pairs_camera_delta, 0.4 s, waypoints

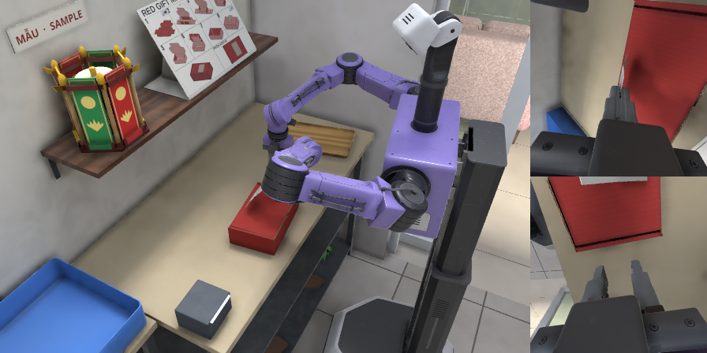R 47 -39 1605, 4 78 63, -92 -22 32, 33. L 3 23 1497, -57 46 69, 73 66 16, 0. Base. Camera 1947, -3 -78 -63

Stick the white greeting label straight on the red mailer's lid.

R: position x=+0 y=+0 z=+0 grip=-5 | L: position x=+9 y=+25 z=+11 rotation rx=+1.5 ry=-1.9 rz=+1.7 grip=-1 | base forward=+0 left=+0 turn_left=+0.0
